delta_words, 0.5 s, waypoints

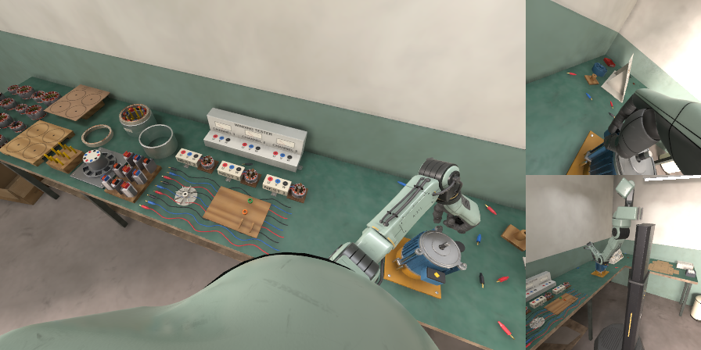R 595 718 327, 7 100 -2, 93 -7 -36, 0, tips 20 43 149, 21 71 150, 8 52 90, -13 48 80. Base. Head 19 54. Camera 923, 0 81 58, 100 0 0

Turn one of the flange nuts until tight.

R left 9 up 10 near 28 tipaway 0t499499500i500500500m499500500r500500500 B500500500 E499500
